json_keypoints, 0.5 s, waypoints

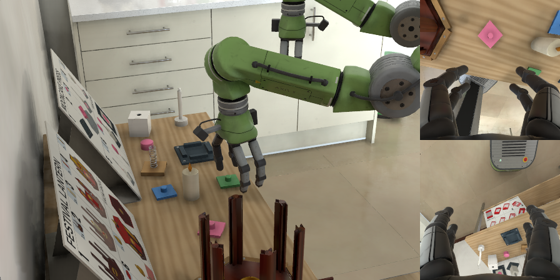R 391 -242 206, 0 0 -100, 0 100 0, 126, tips 18 -74 147, 18 74 147, -18 74 147, -18 -74 147. L 477 171 121, -7 -4 -100, 60 -80 0, 85, tips 18 54 147, 18 -47 147, -18 -47 147, -18 47 147. Base. Camera 348 1187 721, 16 -88 -45, -99 -17 -3
{"right": {"points": [390.8, -241.8, 326.2, 390.8, -314.7, 206.1, 390.9, -168.6, 206.2], "thumb": [18.4, -73.8, 146.7], "index": [18.4, 73.6, 146.7], "middle": [-18.4, 73.6, 146.7], "ring": [-18.4, -73.6, 146.7]}, "left": {"points": [485.3, 176.3, 241.1, 508.8, 128.9, 121.3, 446.0, 213.0, 121.7], "thumb": [18.4, 53.8, 146.9], "index": [18.4, -47.2, 146.9], "middle": [-18.4, -47.2, 146.9], "ring": [-18.4, 47.2, 146.9]}, "base": [0.0, 0.0, 0.000]}

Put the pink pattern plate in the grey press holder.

{"right": {"points": [390.8, -241.4, 326.1, 390.8, -314.4, 206.1, 390.8, -168.3, 206.2]}, "left": {"points": [531.0, 211.4, 182.6, 551.6, 180.9, 63.3, 495.9, 220.9, 63.2], "thumb": [18.4, 37.4, 147.0], "index": [18.4, -24.8, 146.9], "middle": [-18.4, -24.8, 146.9], "ring": [-18.4, 24.9, 146.9]}}
